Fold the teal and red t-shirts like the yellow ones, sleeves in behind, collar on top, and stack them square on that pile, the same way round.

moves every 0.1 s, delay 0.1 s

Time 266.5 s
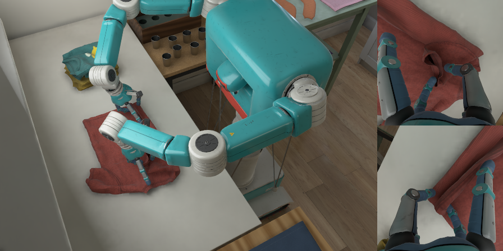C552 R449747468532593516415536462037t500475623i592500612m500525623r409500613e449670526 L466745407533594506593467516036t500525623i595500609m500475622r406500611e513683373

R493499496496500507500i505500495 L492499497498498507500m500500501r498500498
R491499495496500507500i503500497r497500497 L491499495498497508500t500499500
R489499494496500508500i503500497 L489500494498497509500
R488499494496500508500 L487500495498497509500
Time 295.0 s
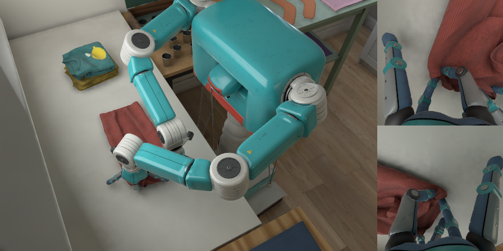C552 R490750400500600500511500401006t500481622i595500609m500500625r404500609e462672463 L460751390500600507497493600007t500513623i592500612m500493624r404500609e526686358

Rt500523487i495500504m500469467r505500504 Lt500501500m500508500
Ri495500504m500472472r505500504 Lt500496499m500512497
Ri496500503r505500504 Lt500486493i502500498m500521484r502500502
Ri497500502r505500504 Lt500477486i499500501m500529471r505500504
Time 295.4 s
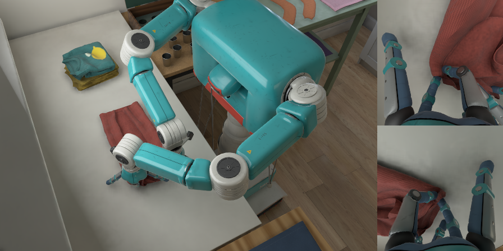C552 R490750400500600500510500401001t500485621i587500616m500499622r409500612e462672463 L460751390500600507497493600002t500514624i592500612m500498625r404500609e526686358

Rt500519489r506500504 Lt500475483i497500503m500534467r507500506
Ri499500500m500471472r506500504 L501501500i496500503
Rr506500504 Li496500503m500535469r505500504
Rr506500503 Li496500503r505500504
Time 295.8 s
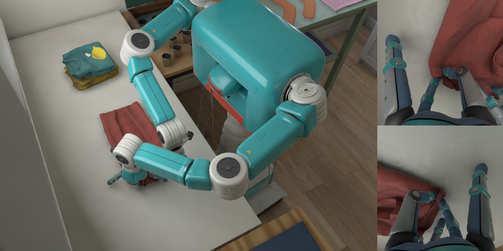C552 R490750400500600500510500401001t500485621i582500620m500499622r415500617e462672463 L460751390500600507497493600001t500511622i588500615m500497624r410500614e526686358

R501498501r506500503 L501498500i496500502r505500503
R500495502500501500500r506500503 L500495501499500500500i498500502
R499491504 L499490502498500500500r502500501
R499488505500502500500 L499487504497500500500i496500502r504500502
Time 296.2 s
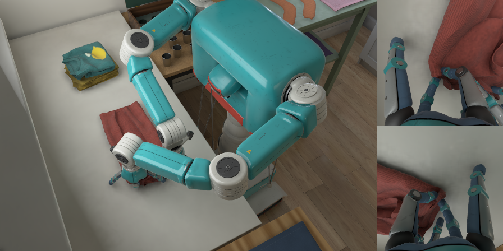C552 R490748401500600500510500400001t500485621i581500620m500499622r421500620e462671464 L459749390500600506497494600000t500511622i585500617m500497624r416500617e525685358

R499486505500502500500r503500502 L499485504497500500500i496500502r505500503
R498486504500502500500 L499486503497500500500r505500503
R498488504 L499487503498500500500i497500502r505500502
R499490504500502500500 L499489503498500500500i496500502
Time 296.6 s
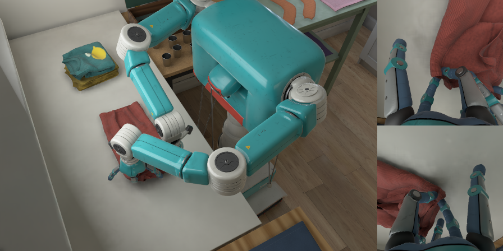C552 R489743403500600500507500400001t500485621i581500620m500499622r424500622e460668466 L459744391500600501497499600000t500511622i581500620m500497624r420500620e524681360

R500493503 L499492503r502500501
Li499500500r502500501
L501498500i499500500r502500501
Li499500500
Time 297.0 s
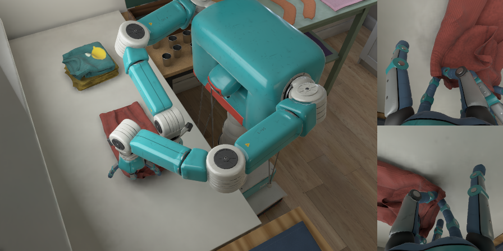C552 R489742403500600500505500400001t500485621i581500620m500499622r424500622e459667467 L458742392500600500497500600000t500511622i578500621m500497624r423500621e523680360

Li498500501
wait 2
R500496502 L500496502
R499492503499500500500 L499493503499500500500
R498488505 L498489505498500500500
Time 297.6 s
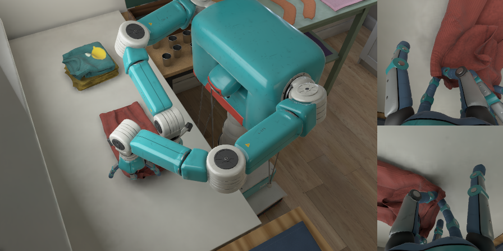C552 R488741404500600500505500400001t500485621i581500620m500499622r424500622e458666468 L458741392500600500497500600000t500511622i576500622m500497624r424500622e523680361

R498487506499500500500 L498488506
R497486507498501500500 L497487506499500500500
R497486509498501500500 L497486507498500500500
R496485510498501500500 L496486509
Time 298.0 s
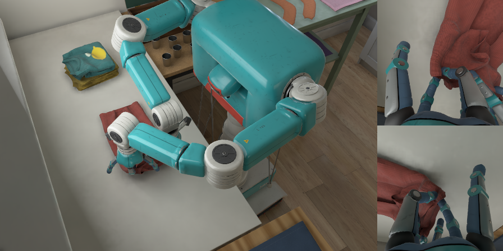C552 R487736406500600497505497400001t500485621i581500620m500499622r424500622e455662471 L457736394500600498497502600000t500511622i576500622m500497624r424500622e521676363

R495484511e492487512 L495486511498500500500
R494484513498500500500e490486515 L495486512498500500500
R493485515497500500500e488489517 L494486513497500500500
R493486516497501500500e487489520 L493486515497500500500
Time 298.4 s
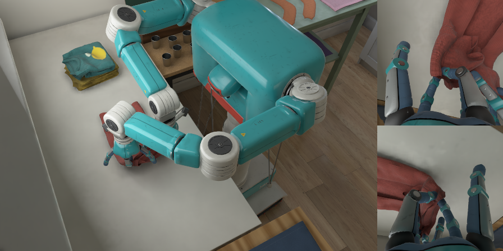C552 R484729411500600494504494400001t500485621i581500620m500499622r424500622e451656478 L455731399500600495497505600000t500511622i576500622m500497624r424500622e518673368

R492486517498500499500e489489519 L493487516497500500500
R491486518498500499500e488489522 L492487516497500500500
R491488519497500500500e488491523 L491489517497500500500
R491490518497500500500e488494523 L492491518497500500500
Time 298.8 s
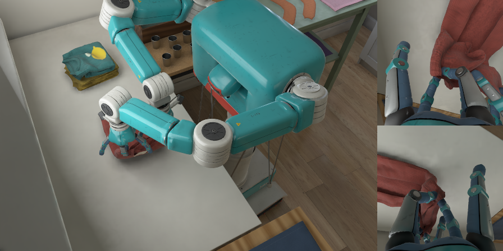C552 R480724419501600490503490401001t500485621i581500620m500499622r424500622e446651488 L451726406500600490497510599000t500511622i576500622m500497625r424500622e513670377

R492491518497500500500 L492493517497500500500
R492493517498500500500 L492494516497500500500
R492494516498500500500 L493495515
R493495515498500500500 L494496514498500500500
